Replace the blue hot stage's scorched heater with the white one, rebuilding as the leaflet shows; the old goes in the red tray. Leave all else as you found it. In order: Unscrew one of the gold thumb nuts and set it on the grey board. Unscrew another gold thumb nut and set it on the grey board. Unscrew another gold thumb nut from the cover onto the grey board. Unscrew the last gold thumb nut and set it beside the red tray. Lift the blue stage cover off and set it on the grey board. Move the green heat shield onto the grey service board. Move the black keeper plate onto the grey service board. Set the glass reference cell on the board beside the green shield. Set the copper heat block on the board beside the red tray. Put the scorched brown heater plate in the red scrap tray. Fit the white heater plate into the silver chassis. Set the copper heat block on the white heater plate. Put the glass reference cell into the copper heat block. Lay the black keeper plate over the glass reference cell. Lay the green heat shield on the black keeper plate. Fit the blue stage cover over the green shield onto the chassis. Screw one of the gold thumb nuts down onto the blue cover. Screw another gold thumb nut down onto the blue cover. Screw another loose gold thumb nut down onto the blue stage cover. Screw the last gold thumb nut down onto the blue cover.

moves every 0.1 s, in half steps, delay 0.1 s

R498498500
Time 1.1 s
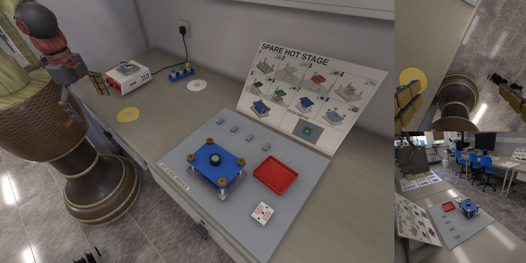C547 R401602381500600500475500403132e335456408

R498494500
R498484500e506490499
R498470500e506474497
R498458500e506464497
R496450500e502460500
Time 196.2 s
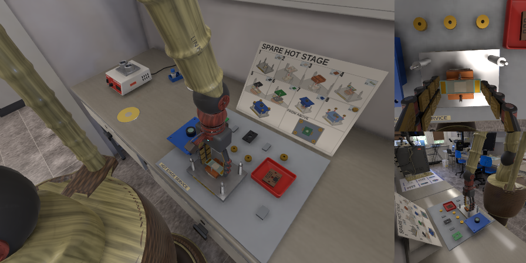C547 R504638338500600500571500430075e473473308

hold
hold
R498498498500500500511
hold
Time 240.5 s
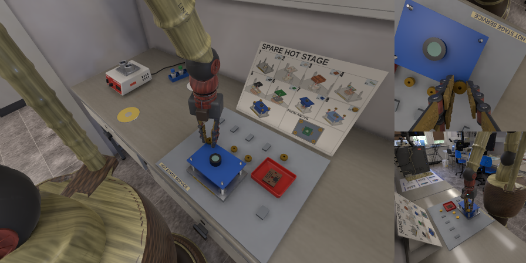C547 R500628358500600500407500537023e466470313

hold
R498496498500496500508
R498496498500492500500
R498496498500476500500
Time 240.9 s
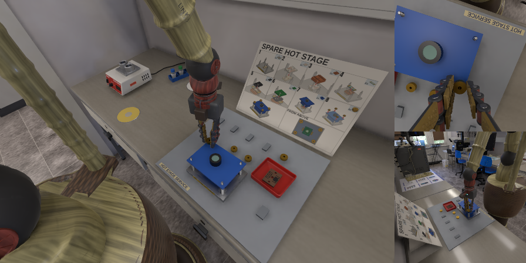C547 R500628358500600500409500541023e466470313

R498496498500456500500
R498496498500424500500
R498496498500396500500
R498498500500384500500
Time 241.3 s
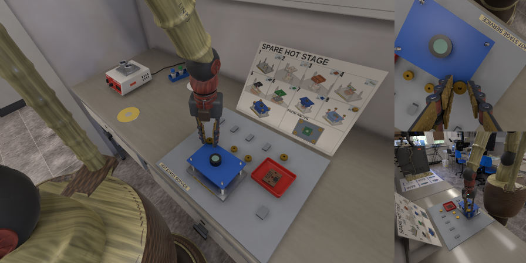C547 R500628358500600500400500508031e466470313

R496498500500382500500
R496496498500382498500
R498496498500382498500
R498496498500380500500
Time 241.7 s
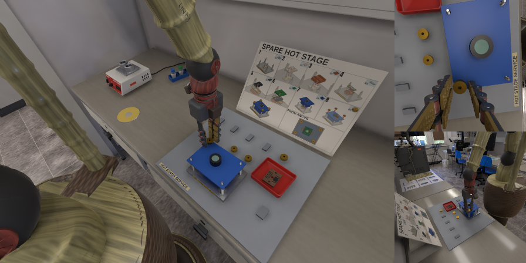C547 R500628358500600500430500428031e465470313

R500498498500380500500
R500498498500382500500
R498496498500382500500
R498496500500382500500
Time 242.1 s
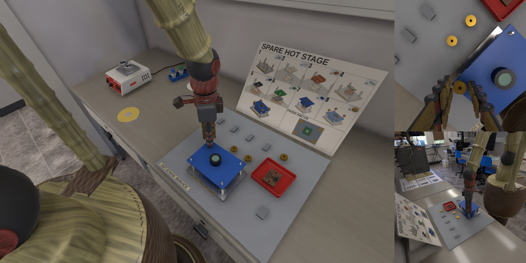C547 R500628358500600500512500401031e466470313

R498496500500382500500
R498498500500380500500
R498496500500380500500
R498496498500382498500
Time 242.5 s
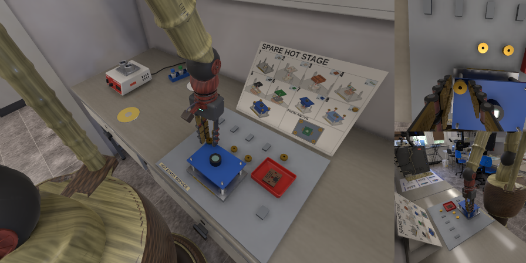C547 R500628358500600500585500447031e466470313

R498496500500382498500
R496498500500382500500
R498498500500382500500
R498496498500380500500
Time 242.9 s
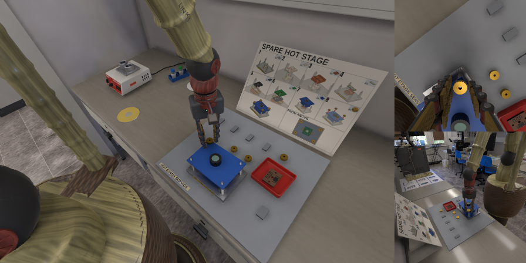C547 R500628358500600500594500533031e466470313

R498496498500380500500
R496496500500382500500
R496496500500390498500
R498496500500430498500
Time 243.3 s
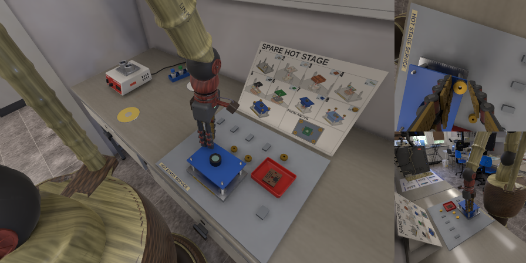C547 R500628358500600500533500594031e466470314

hold
R498498498
hold
R498496498500500500489
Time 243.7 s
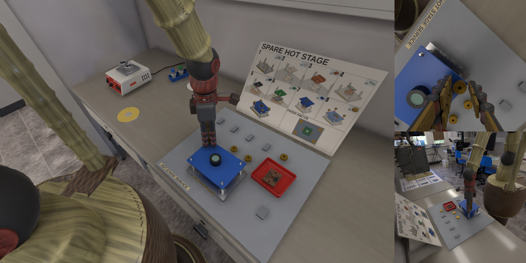C547 R500628358500600500503500600031e466470314

R498496500500502500500
R498496500500506500500
R496498498500508500500
R496498498500512500500
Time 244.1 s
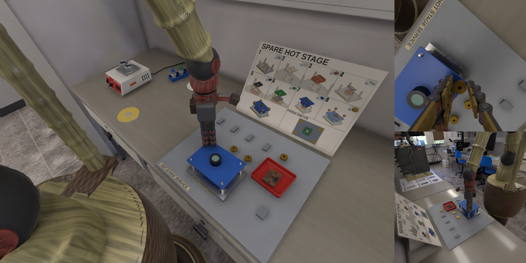C547 R500628358500600500506500600024e466470314

R498496500502522500500
R498496500502536500500
R498496498500570500500
R498496498500602500500
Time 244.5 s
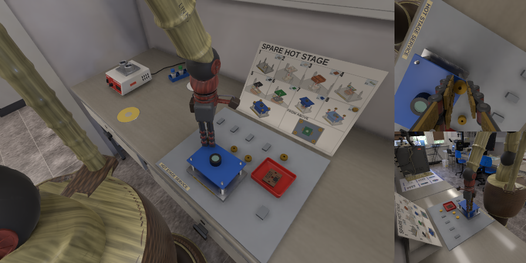C547 R500628358500600500528500596023e466470313

R498496498500616500500
R498496498500618500500
R498496498500618500500
R498496498500618500500
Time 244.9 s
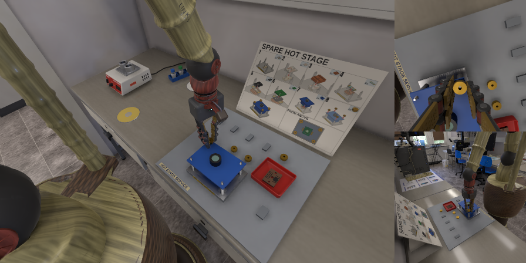C547 R500628358500600500591500541023e466470313

R498496498500618500500
R498496498500620500500
R496496498500620500500
R496496498500618500500
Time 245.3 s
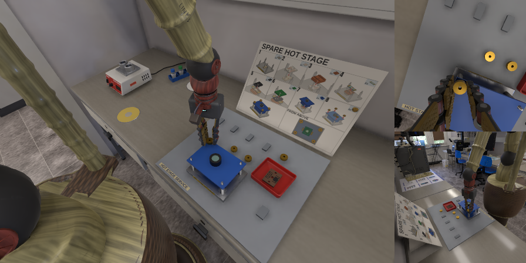C547 R501628358500600500589500455023e466470313

R496496498500618500500
R496496498500618500500
R496496498500618500500
R496496498500620500500
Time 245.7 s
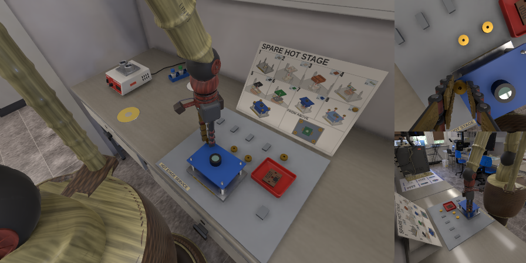C547 R500628358500600500521500402023e466470313

R496496498500620500500
R496496500500618500500
R496496500500618500500
R496496500500618500500
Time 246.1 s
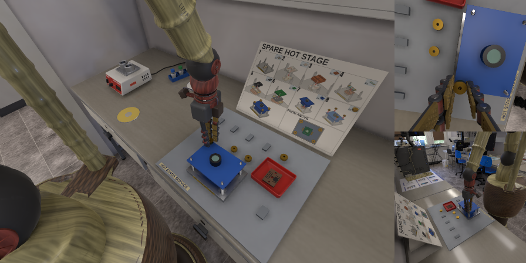C547 R500628358500600500437500422023e466470313

R496496500500620500500
R496496500500620500500
R496496500500618500500
R496496500500610500500
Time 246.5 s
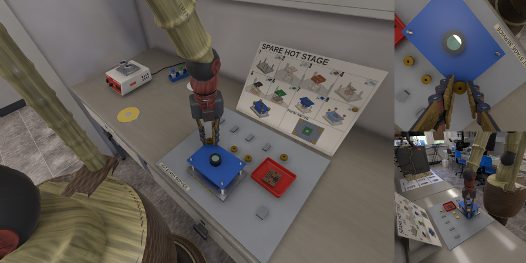C547 R500628358500600500400500500023e466470313

R496496500500570500500
hold
hold
hold
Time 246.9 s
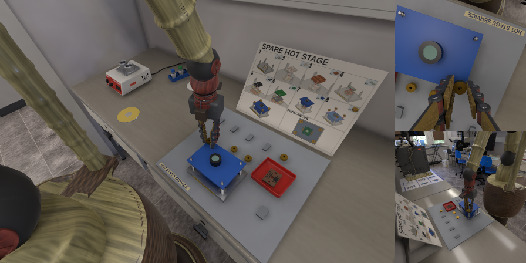C547 R500628358500600500409500541023e466470314

R498496500500498500508
R498496500500492500500
R498496500500476500500
R498496500500456500500
R498496500500426500500
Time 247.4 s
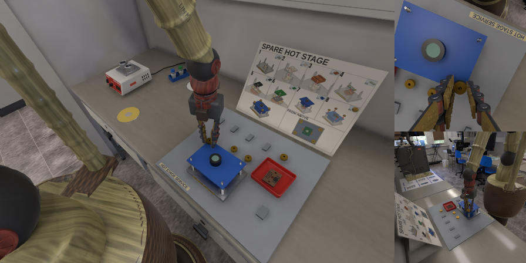C547 R500628358500600500405500530025e466470314

R498498498500402500500
R498498496502392500500
R498496496502390500500
R498496498500390500500
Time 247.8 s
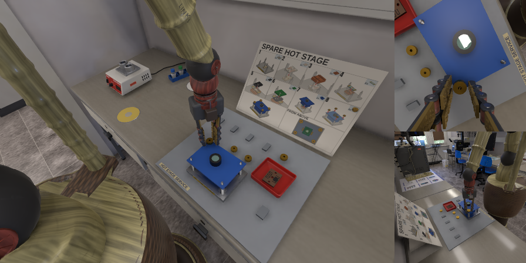C547 R500628358500600500409500459031e466471314

R498496498500390500500
R498498500500390500500
R498496500500392498500
R498496498500392498500
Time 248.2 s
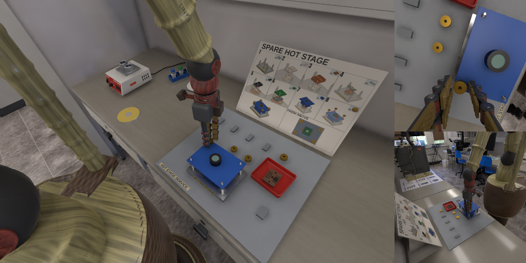C547 R500628358500600500468500405031e466470313

R498496498500390500500
R498498498500390500500
R500498500500390500500
R498496500500390500500
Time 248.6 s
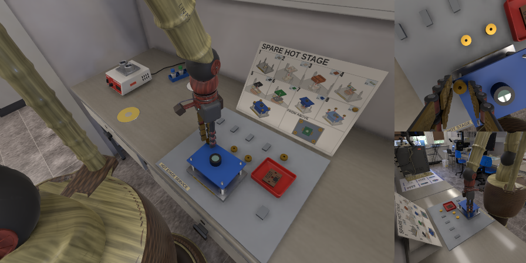C547 R500628358500600500548500412031e466470313

R498496500500390500500
R498496498500390500500
R498498498500390500500
R498498500500392498500
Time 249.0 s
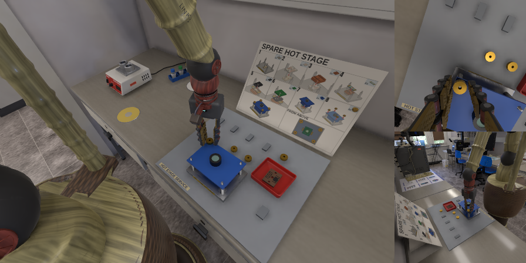C547 R501628358500600500597500476031e466470313

R498496500500392498500
R498496500500390500500
R498496500500390500500
R496498500500390500500
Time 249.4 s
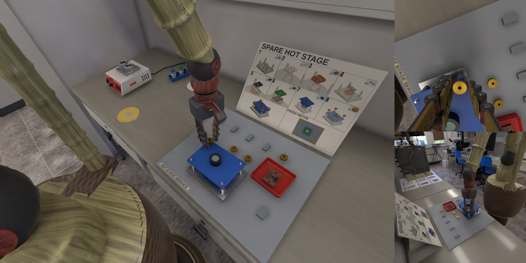C547 R501628358500600500584500555031e466471314

R496496498500398500500
R496496498500436500500
hold
hold
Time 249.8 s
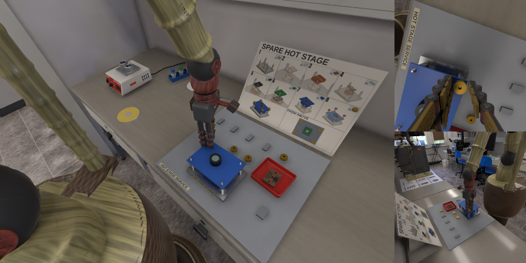C547 R500628358500600500539500592031e466471314

R498498498500500498500
hold
R498496500500500500500
hold
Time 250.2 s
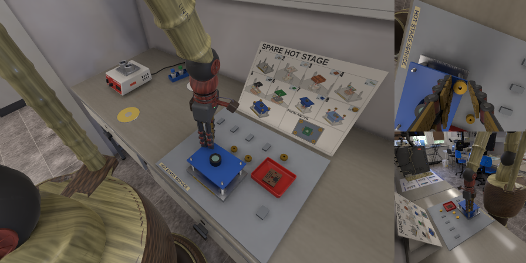C547 R500628358500600500538500592031e466471314

hold
R498498498500502500488
R498496498500506500500
R498496498500510500500
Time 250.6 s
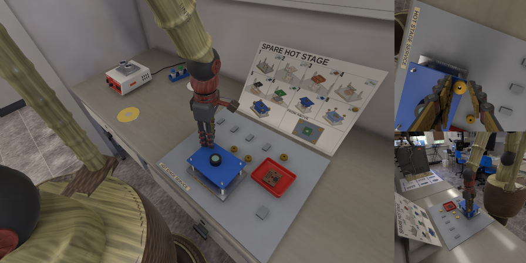C547 R500628358500600500539500592031e466471314

R498496498500512500500
R498498498500522500500
R498498500500536500500
R498496500500566498500
